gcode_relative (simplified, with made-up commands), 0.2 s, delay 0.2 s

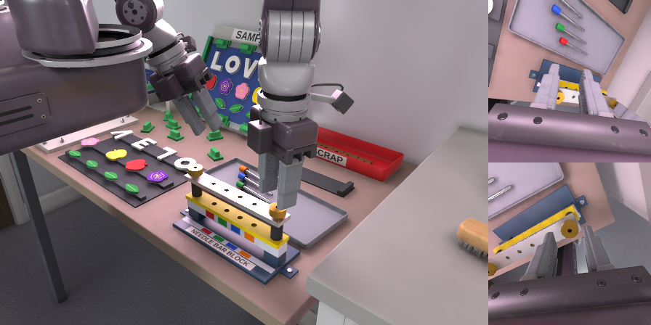R 251 -308 922, -1 1 -100, -32 -95 -1, 38. L 309 -97 949, 29 -33 -90, 21 -89 40, 30. Base. Camera -152 -597 1239, 66 58 -48, 66 -75 1

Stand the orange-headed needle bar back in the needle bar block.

T1 G91 G1 X-2.1 Y-2.4 Z4.6
T2 G91 G1 X7.4 Y1.7 Z-5.5 A-0.7 B-1.6 C-5.7 S30.2
